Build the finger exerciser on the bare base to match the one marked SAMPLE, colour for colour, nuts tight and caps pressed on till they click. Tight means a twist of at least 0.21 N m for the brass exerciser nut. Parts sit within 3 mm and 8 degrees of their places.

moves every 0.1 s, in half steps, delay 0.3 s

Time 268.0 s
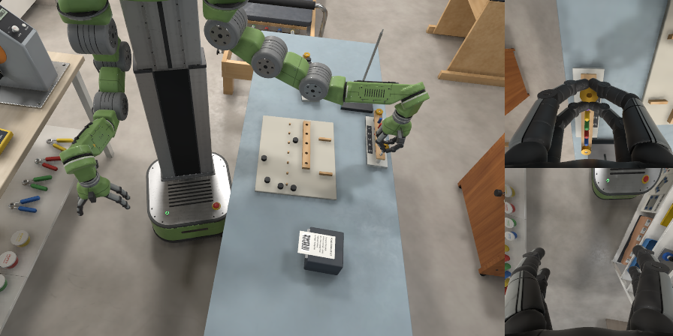C555 R393773401500600500598500518126t518426647i518574647m482574647r482426647e393732474 L638761460500600500401500515000t520506645i518493644m482496644r482505644e565705483

hold
hold
hold
L497510501
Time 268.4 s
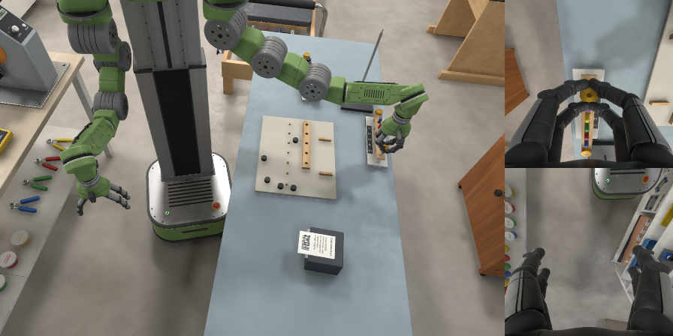C555 R393773401500600500598500518126t518426647i518574647m482574647r482426647e393732475 L638761461500600500401500515000t520506645i518493644m482496644r482505644e565706483

L499522502502502501500
L499524502
L499516502
L496514502
L496512502
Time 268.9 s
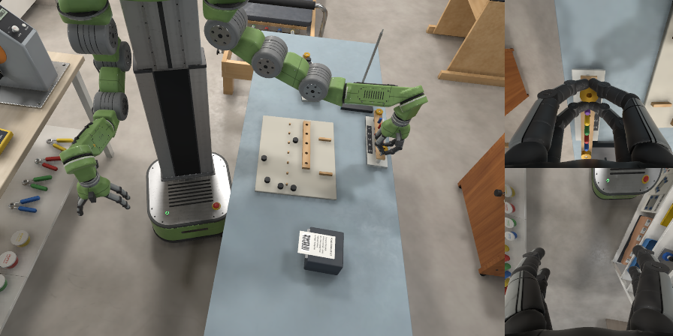C555 R393773401500600500598500518126t518426647i518574647m482574647r482426647e393732475 L638764461500600500401499516000t520506645i518493644m482496644r482505644e565705483

L497508501499500497500
hold
L496498500
hold
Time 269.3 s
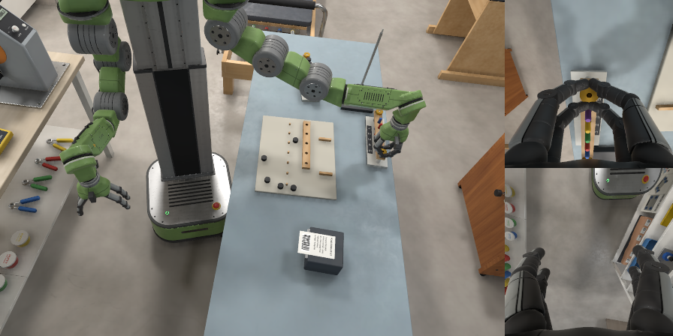C555 R393773401500600500598500518126t518426647i518574647m482574647r482426647e393732475 L639768461499600501401499516000t520505644i518494644m482496644r482505644e565705483

L496498500500508500500
L496498500500546500500
L496498500500588500500
L497498501500608500500
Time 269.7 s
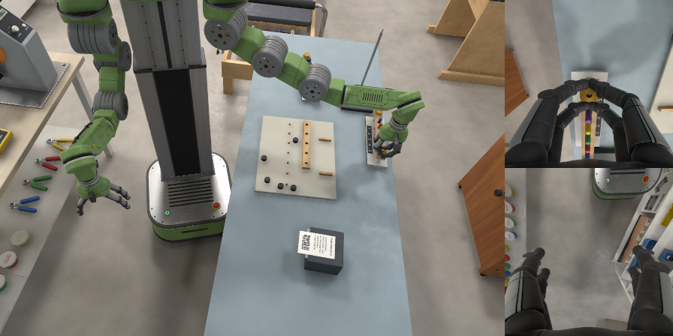C555 R393772401500600500598500518126t518426647i518574647m482574647r482426647e393732474 L639768461500600500401500516000t520505644i518494644m482496644r482505644e564706483

L497498501500614500500
L496498500500614500500
L495498502500612500500
L495498502500612500500
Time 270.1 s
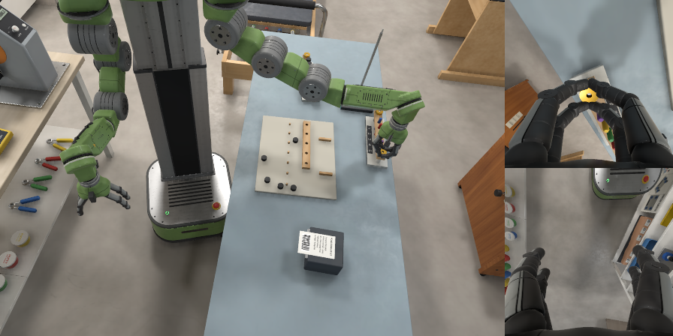C555 R393772401500600500598500518126t518426647i518574647m482574647r482426647e393732474 L639768461500600500423500564000t520504644i518494644m482496644r482505644e564706483

L496498502501614498500
L496498502501614498500
L496498502501612498500
L497498501500612500500
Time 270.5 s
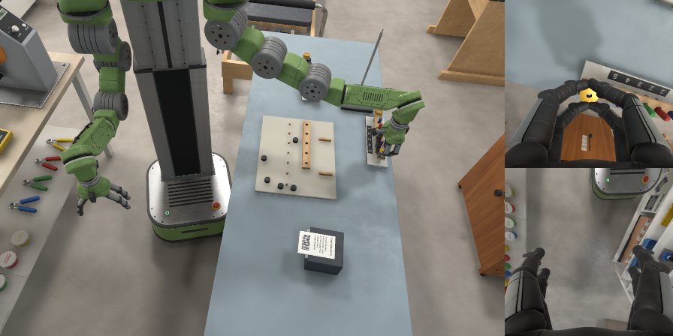C555 R393772401500600500598500518126t518426647i518574647m482574647r482426647e393732474 L639768461500600499508501600000t520504644i518494644m482496644r482505644e564706483

L497498501500612500500
L497498501500612500500
L497498501501614498500
L497498501501612498500
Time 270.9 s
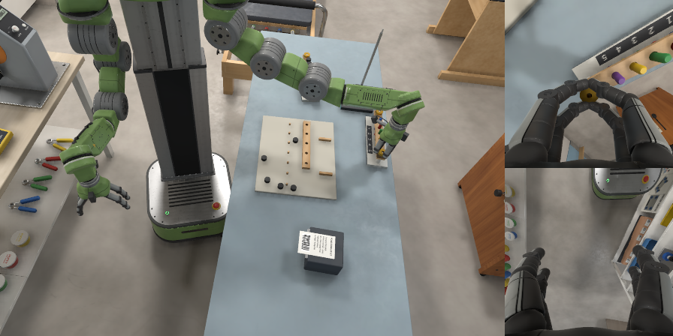C555 R393773401500600500598500518126t518426647i518574647m482574647r482426647e393732475 L639768460500600500579500561000t520504644i518494644m482496644r482505644e565704483

L497498501500612500500e502496501
L499498502500614500500
L499498502500612500500
L497498501500612500500
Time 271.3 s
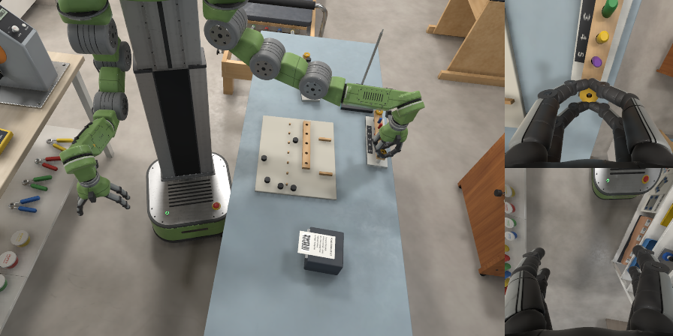C555 R393773401500600500598500518126t518426647i518574647m482574647r482426647e393732474 L638768461500600500598500482000t520504644i518494644m482496644r482505644e565703483

L497498501500612500500
L497498501500612500500
L497498501500612500500
L497498501500612500500
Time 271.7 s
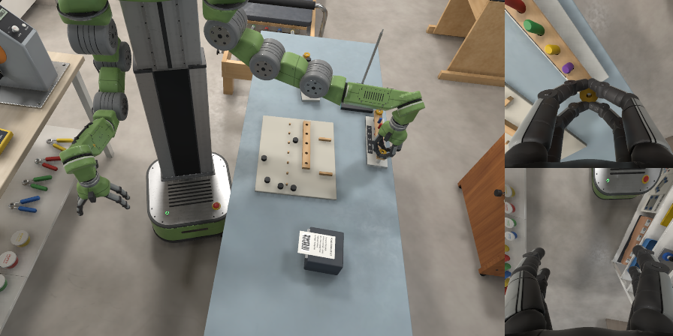C555 R393773401500600500598500518126t518426647i518574647m482574647r482426647e393732474 L638768461500600500561500420000t520504644i518494644m482496644r482505644e565702483

L497498501499612502500
L497498501499612502500e502488501
L497498501500606500500
L497498501500568500500
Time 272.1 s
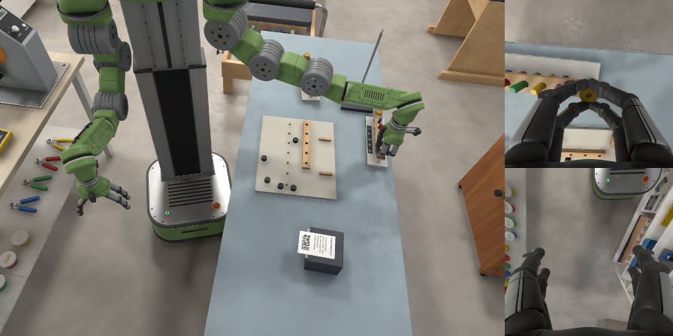C555 R393772401500600500598500518126t518426647i518574647m482574647r482426647e393732474 L639768461500600501481501402000t520504644i518494644m482496644r482505644e565700483

hold
hold
hold
L497496501500500500500t499493497i500512494m500511494r500488494
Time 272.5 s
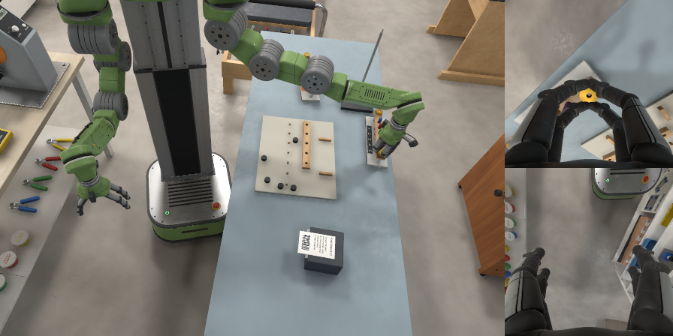C555 R393772401500600500598500518126t518426647i518574647m482574647r482426647e393732474 L639768461500600501422500437000t520504644i518494644m482496644r482505644e565698483

Lt499501499i500503498m500502498r500497498
L497494501t499510502i500493502m500491502r500508502
L497494501500490500500t499513502i500489502m500487502r500512502
L497492501500450500500t499513502i500489502m500486502r500513502
L497492501500406500500i500490502m500488502r500511502
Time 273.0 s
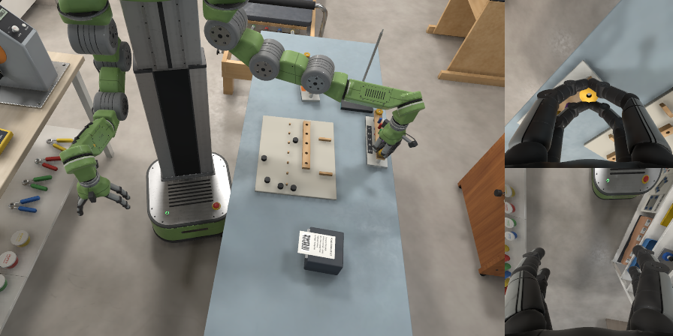C555 R393772401500600500598500518126t518426647i518574647m482574647r482426647e393732474 L639768461500600501421500439000t520506644i518493644m482495644r482506645e565697483

L496494502500386500500t500502501i500497501m500496501r500505501
L496496502500382500500t500499500m500501500r500501500
L496498502500382500500i500502500r500498500
L496498502501384498500t500499500
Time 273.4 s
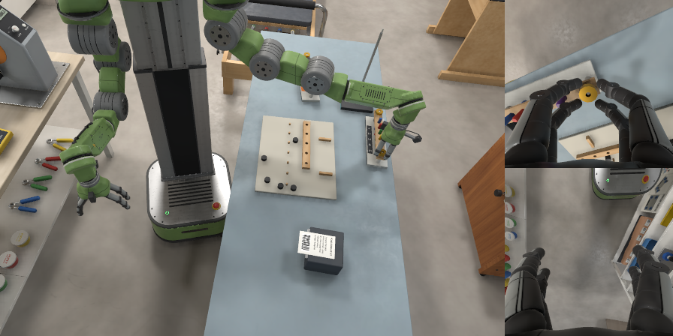C555 R393773401500600500598500518126t518426647i518574647m482574647r482426647e393732474 L639767460499600500457500410022t519519646i518481647m482480647r482519647e565698483

L496498502501384498500
L497498501500382500500
L497496501500382500500
L496498502500382500500
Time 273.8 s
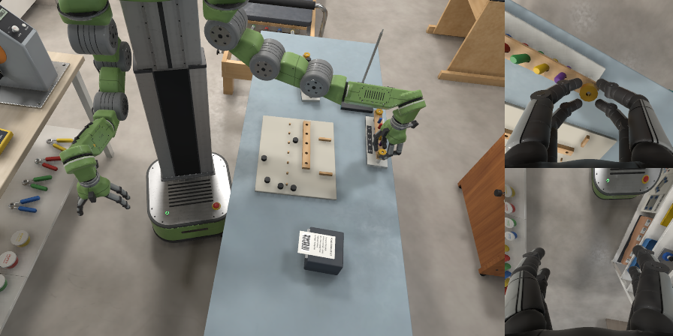C555 R393772401500600500598500518126t518426647i518574647m482574647r482426647e393732474 L639767461500600500542500409019t519518647i518482647m482482646r482518647e565702483

L496498502500382500500
L499496502500382500500
L497498501500382500500
L496498502500382500500
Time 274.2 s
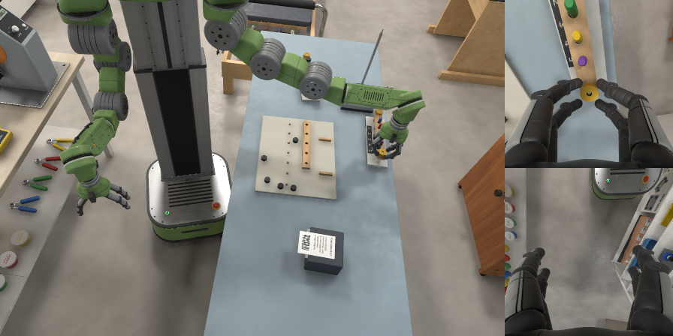C555 R393773401500600500598500518126t518426647i518574647m482574647r482426647e393732474 L638767461500600500599500485019t519518647i518483647m482482646r482518647e565704483

L496496502501382498500
L496498502500384500500
L497498501500382500500
L497496501500382500500
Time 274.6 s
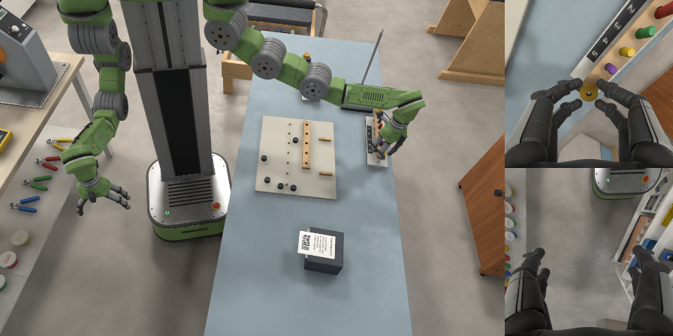C555 R393773401500600500598500518126t518426647i518574647m482574647r482426647e393732474 L639767461500600500581500558019t519518647i518483647m482482646r482518647e565705483

L497496501500382500500
L496498502500382500500
L496498502500382500500
L496498502499382497500
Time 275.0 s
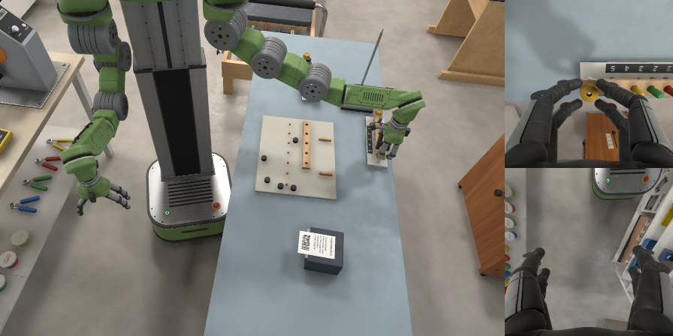C555 R393773401500600500598500518126t518426647i518574647m482574647r482426647e393732474 L639767460500600500496500600019t519518647i518483647m482482646r482518647e565706483

L499496502499384497500
L497498501500382500500t500497500i500503500m500502500r500496500
L497500501500382500500t500495500i500506500m500505500r500494500
L497502501500390500500t500495500r500494500
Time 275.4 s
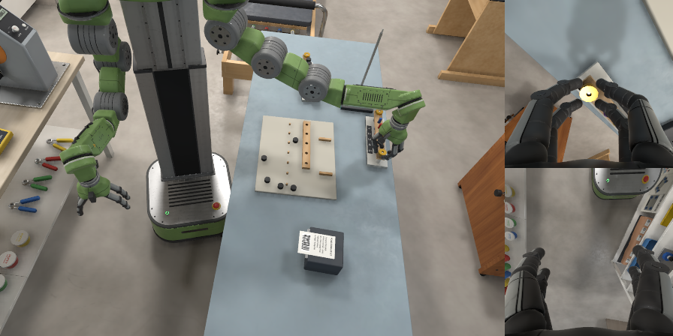C555 R393773401500600500598500518126t518426647i518574647m482574647r482426647e393732474 L639767461501600500428500569019t519518647i518483647m482482646r482518647e564706483

L496502502498432499500t500495500i500506500m500505500r500494500
L496502502498482499500t500495500i500506500m500505500r500499500
L497502501500542500500t500495500i500506500m500505500
L497502501500588500500t500495500i500507499m500505500
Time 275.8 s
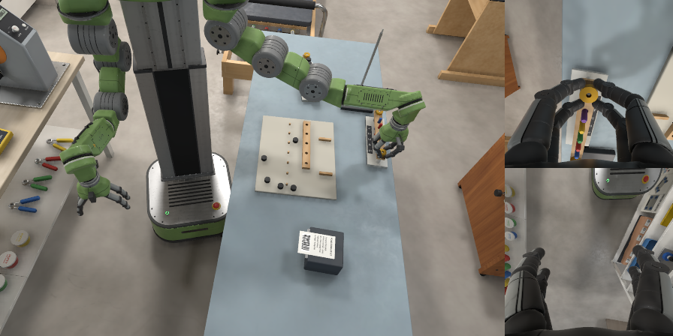C555 R393773401500600500598500518126t518426647i518574647m482574647r482426647e393732474 L639768460500600501400500495009t519513647i518488647m482486646r482513647e565706483

L497500501500608500500t500498499i500505498m500503499r500494498
L496498502500610500500t500493497i500512495m500510496r500485495
L496498502500610500500t500488494i500519490m500516492r500479491
L496498502500612500500t499486494i500522489m500519491r500479490
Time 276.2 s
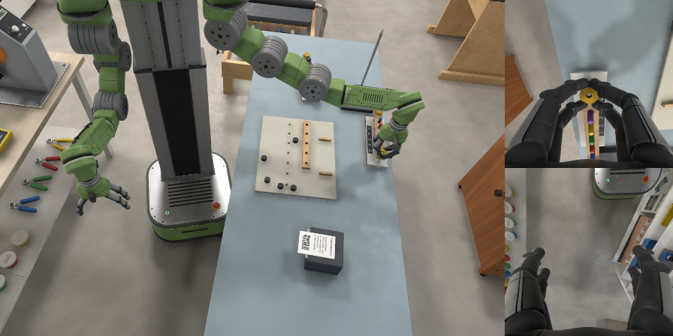C555 R393773401500600500598500518126t518426647i518574647m482574647r482426647e393732474 L639768461500600500410500543000t519507647i518492647m482492646r482512647e565706483

L496498502500612500500t499488494
L496496502500612500500r500481490
L496496502500612500500t499490495
L496496502500610500500
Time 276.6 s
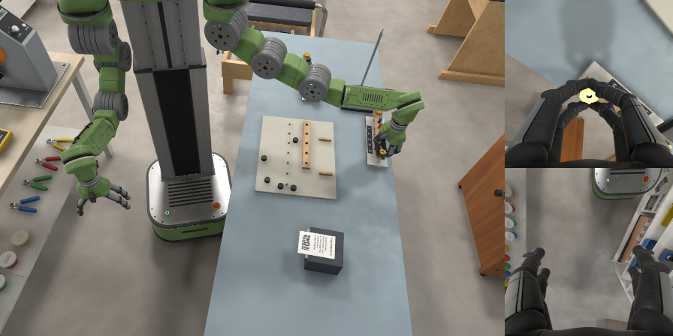C555 R393773401500600500598500518126t518426647i518574647m482574647r482426647e393732474 L639768460500600500461500592000t519503645i518495646m482495645r482507646e564706483

L496496502500610500500
L496496502500612500500
L497496501500612500500
L497496501500610500500e500498500
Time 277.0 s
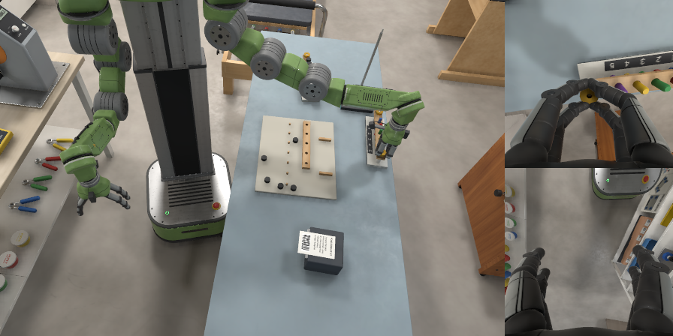C555 R393773401500600500598500518126t518426647i518574647m482574647r482426647e393732475 L639768460500600500541500591000t520503645i518495646m482495645r482507646e564706483

L497496501500610500500
L499496502500612500500
L499496502498612499500
L497496501498612499500
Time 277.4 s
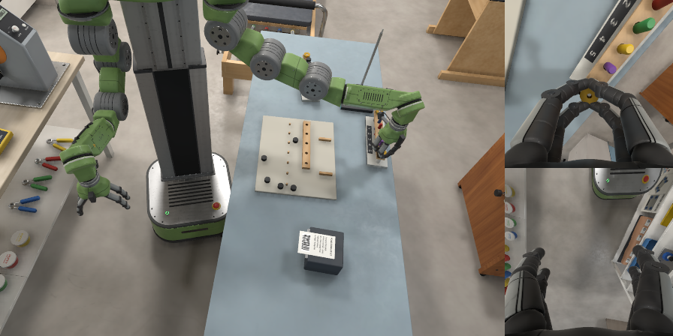C555 R393773401500600500598500518126t518426647i518574647m482574647r482426647e393732474 L638769461500600500595501531000t520503645i518495646m482496645r482506646e565705483

L497496501501610498500
L497496501501610498500
L497496501500610500500
L497496501500612500500
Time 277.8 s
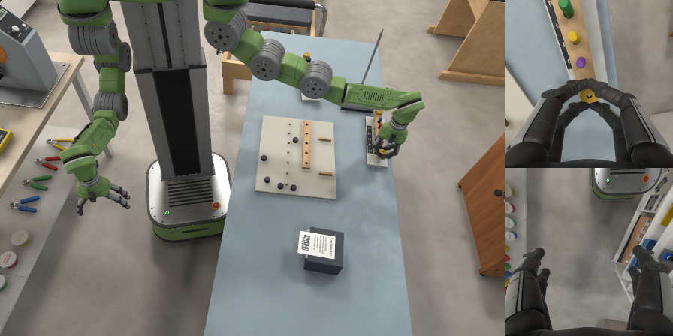C555 R393772401500600500598500518126t518426647i518574647m482574647r482426647e393732474 L638769461499600500587500451000t520503645i518495646m482496645r482506646e565703483

L497496501498612499500
L497496501498610499500
L497496501500612500500
L496496500500612500500
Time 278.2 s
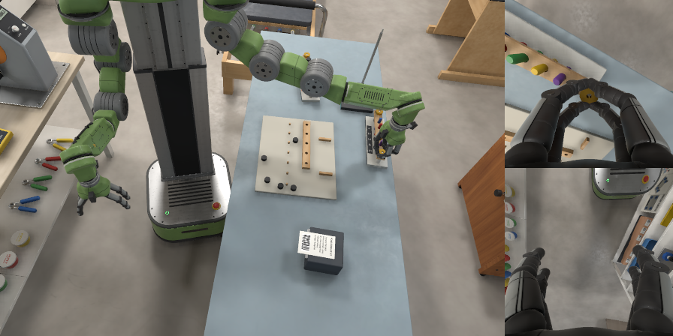C555 R393772401500600500598500518126t518426647i518574647m482574647r482426647e393733474 L639769461500600500513500401000t520503645i518495646m482496645r482506646e565701483

L496496500500610500500
L496496500500602500500
L496496500500566500500
hold
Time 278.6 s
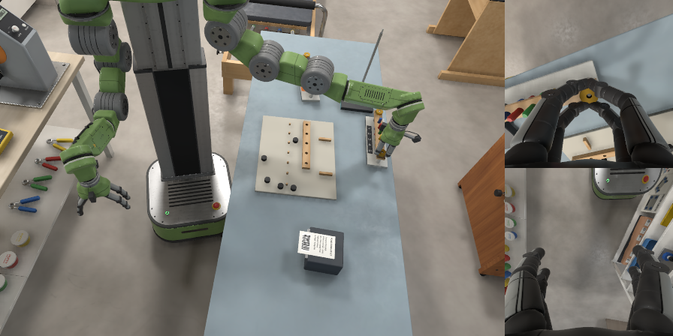C555 R393772401500600500598500518126t518426647i518574647m482574647r482426647e393732474 L639769461500600500444500417000t520503645i518495646m482496645r482506646e565698483

L496496500500504500500
hold
hold
L496494500
